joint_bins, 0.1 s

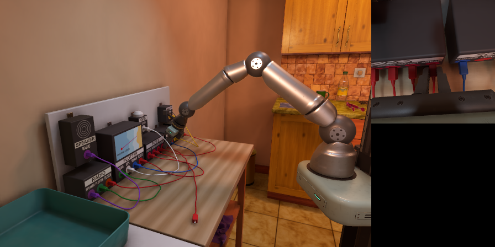R joints 27 46 7 84 -15 19 13, 705 -266 39, 48 -20 -85, -38 -92 0, 14. Torso joints 502. Base. Camera 569 856 454, 3 -96 -26, -100 -3 -1

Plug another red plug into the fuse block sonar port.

128 128 128 129 128 128 128 60 128 128 128 128
